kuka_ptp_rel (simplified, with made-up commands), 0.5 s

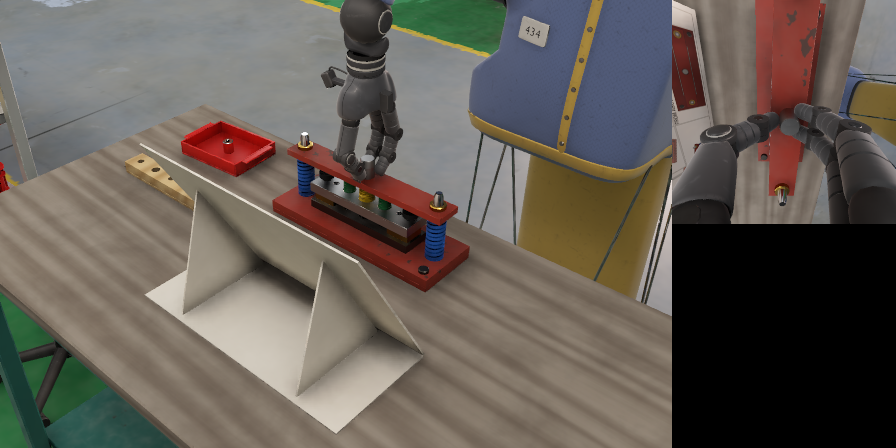R joints 127 31 -115 130 -68 23 4, 556 -107 995, -4 -2 -100, -100 -4 4, 16, tips 0 -17 176, 15 23 179, -15 20 178. Torso joints 606. Camera 1372 626 1651, -58 -57 -58, -70 72 -1

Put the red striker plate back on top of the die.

GRIP(71.6)
SET_thumb({thumb_x 0.0, thumb_y -29.1, thumb_z 0.7})
SET_index({index_x 0.0, index_y 24.6, index_z -1.1})
SET_middle({middle_x 0.0, middle_y 26.4, middle_z -0.2})
